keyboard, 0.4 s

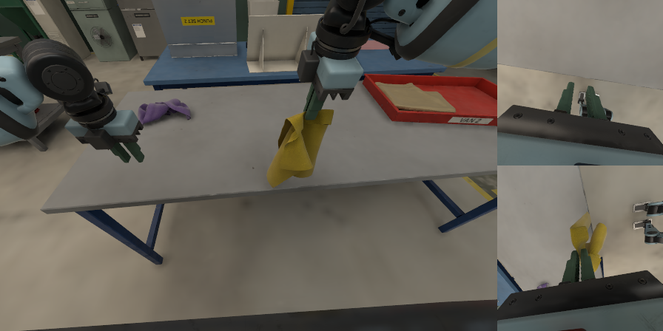R 127 198 327, 0 98 21, 6 21 -98, 5. L -287 312 309, 0 99 11, 100 0 4, 24. Base. Head -3 48. Camera 483, 0 74 67, 100 0 0

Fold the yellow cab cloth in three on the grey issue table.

R> x1 B -3 -8 0.4
